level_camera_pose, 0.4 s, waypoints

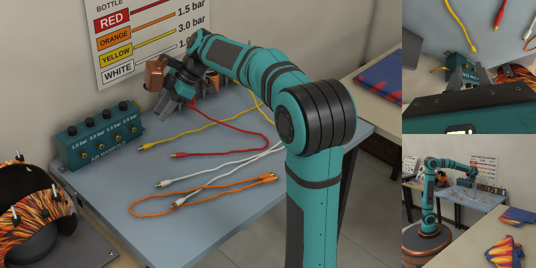R -122 890 1212, -56 81 -16, 30 1 -96, 32. Camera 992, -1 62 78, 100 1 0
R469722553444581484530501404032

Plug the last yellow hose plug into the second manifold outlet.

R462737547447578468552500415032
